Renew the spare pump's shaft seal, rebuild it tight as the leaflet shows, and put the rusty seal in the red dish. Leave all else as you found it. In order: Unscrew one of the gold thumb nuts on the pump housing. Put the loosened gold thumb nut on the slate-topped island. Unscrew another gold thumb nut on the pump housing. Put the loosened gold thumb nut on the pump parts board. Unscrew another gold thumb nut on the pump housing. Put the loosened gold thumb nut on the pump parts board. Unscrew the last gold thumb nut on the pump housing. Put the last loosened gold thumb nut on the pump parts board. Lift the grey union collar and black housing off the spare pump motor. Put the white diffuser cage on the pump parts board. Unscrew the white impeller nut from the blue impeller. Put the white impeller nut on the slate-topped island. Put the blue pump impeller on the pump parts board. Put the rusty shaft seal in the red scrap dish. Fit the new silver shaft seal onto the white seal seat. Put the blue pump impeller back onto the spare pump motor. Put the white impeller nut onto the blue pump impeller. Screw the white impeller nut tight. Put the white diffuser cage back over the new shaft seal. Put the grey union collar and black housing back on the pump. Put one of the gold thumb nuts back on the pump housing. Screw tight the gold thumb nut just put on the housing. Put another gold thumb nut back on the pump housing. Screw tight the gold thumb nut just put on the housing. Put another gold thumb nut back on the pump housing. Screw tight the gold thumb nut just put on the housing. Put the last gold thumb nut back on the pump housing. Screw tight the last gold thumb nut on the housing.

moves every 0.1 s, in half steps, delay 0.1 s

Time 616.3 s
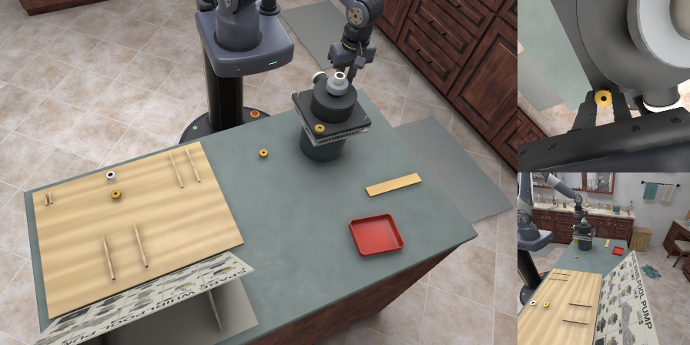C556 R565691455500600500412500452023e515581501

R498490500500380500500
R498490500500380500500
R498490500500380500500
R498490500500380500500
R498490500500380500500
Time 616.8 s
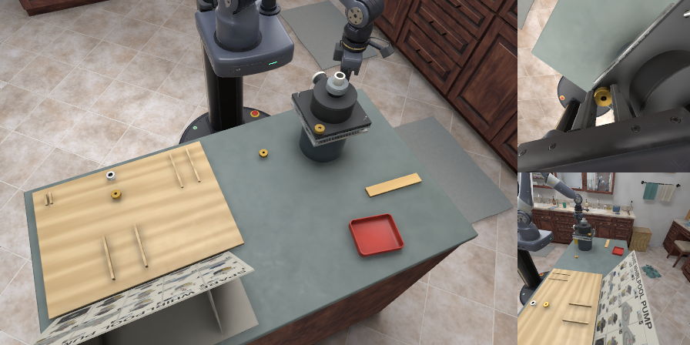C556 R565690455500600500505500400023e515581501

R498490500500378500500
R498490500500380500500
R498490500500380500500
R498490500500378500500
R498490500500380500500
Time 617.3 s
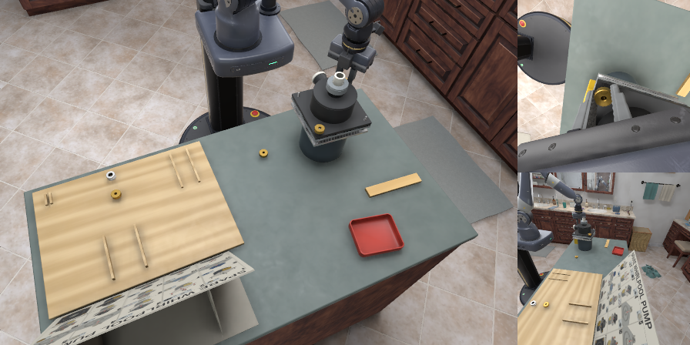C556 R565690454500600500593500462023e515581501

R498490500500380500500
R498490500500378500500
R498490500500388500500
R498490500500430500500
R498490500500476500500
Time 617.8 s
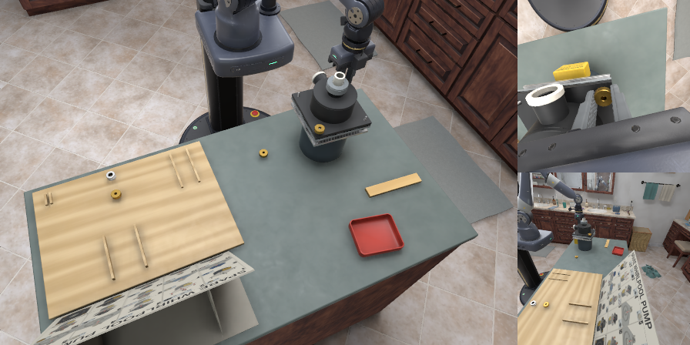C556 R565690455500600500584500555023e515581501

hold
hold
R498490500500502500511
hold
hold
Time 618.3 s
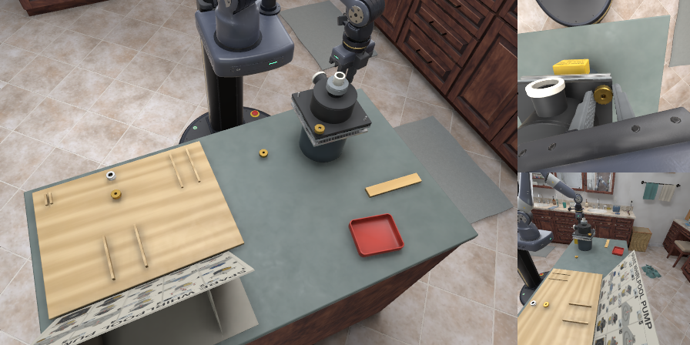C556 R565689454500600500583500556034e515580501

R498502502500500500500
R498502502500508500500
R498502502500544500500
R498504502500584500500
R498504502500602500500
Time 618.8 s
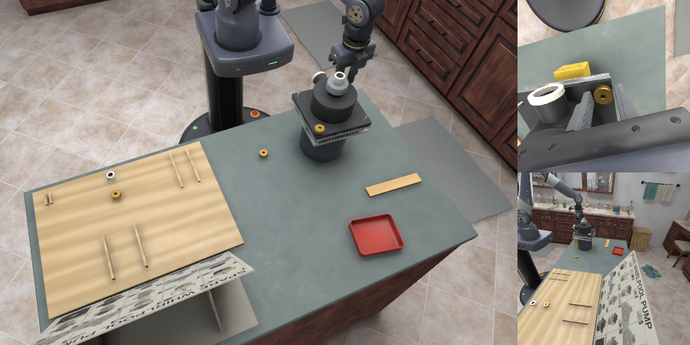C556 R565690454500600500593500536034e515581501

R498504502500604500500
R498502502500606500500
R498500502500606500500
R498498500500608500500
R498498500500608500500
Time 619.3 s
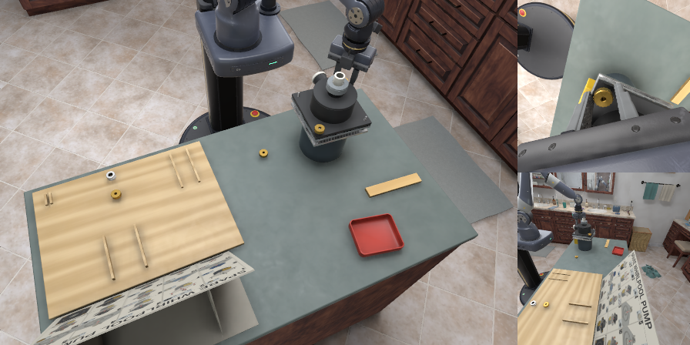C556 R565690454500600500576500435034e515581501

R498498500500606500500
R498498502500604500500
R498498502500606500500
R498498502500600500466
R498500500500560500500
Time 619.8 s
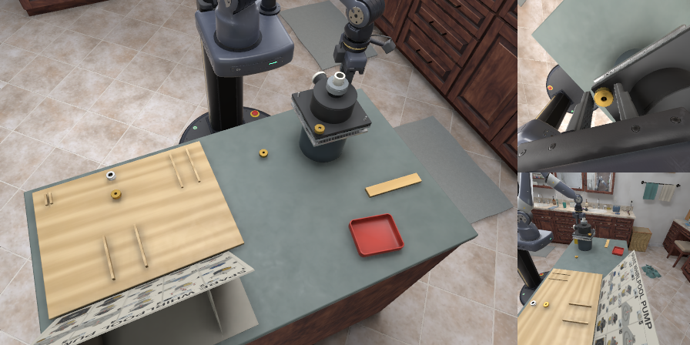C556 R565690455500600500497500400033e515581501

R498500500500522498500
hold
R498498502500492500500
R498496502500456500500
R498494502500416500500
